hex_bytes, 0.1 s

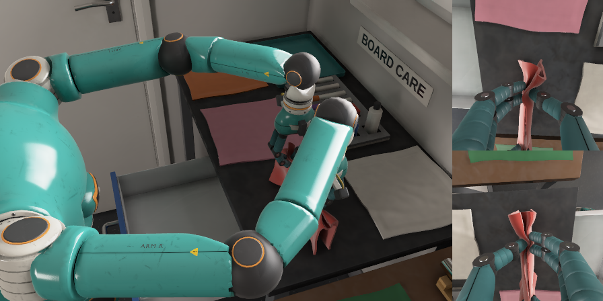R 182 712 598, -1 100 0, -95 0 -30, 2, tips 0 -9 143, 12 10 145, -12 10 145. L 142 711 742, -1 100 -1, 96 1 30, 3, tips 0 10 143, 12 -11 145, -12 -11 146. Base. Camera 1622, -1 68 73, 100 1 0

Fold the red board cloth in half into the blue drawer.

8058017B0800800800FFF8008008008008008008008008007FE8017B2800800800FFF800800800800800800800800800800800800
